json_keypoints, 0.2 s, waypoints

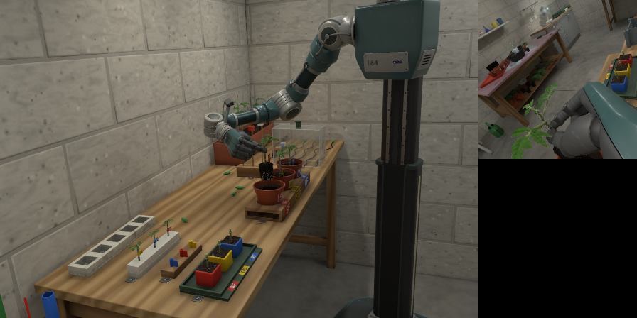R 332 -286 221, -49 76 -42, 84 54 0, 0, tips 15 38 124, 16 52 126, 7 45 63, -10 43 56, -22 42 51. Base. Camera 1294 503 549, -70 -66 -27, -67 74 -6
{"arm": {"points": [391.2, -377.7, 271.2, 323.8, -291.5, 221.1, 340.6, -280.6, 221.1], "thumb": [15.5, 38.1, 124.1], "index": [16.5, 52.2, 125.7], "middle": [6.6, 45.3, 63.2], "ring": [-10.5, 42.8, 55.7], "little": [-21.8, 41.6, 51.2]}, "base": [0.0, 0.0, 0.000]}

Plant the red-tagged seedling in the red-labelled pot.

{"arm": {"points": [388.5, -372.0, 251.9, 319.6, -286.4, 202.7, 336.3, -275.4, 202.6], "thumb": [17.0, 46.0, 121.8], "index": [17.6, 44.1, 122.9], "middle": [6.6, 44.5, 63.8], "ring": [-10.7, 43.1, 55.3], "little": [-21.4, 41.6, 51.2]}, "base": [-0.1, 0.0, 0.000]}
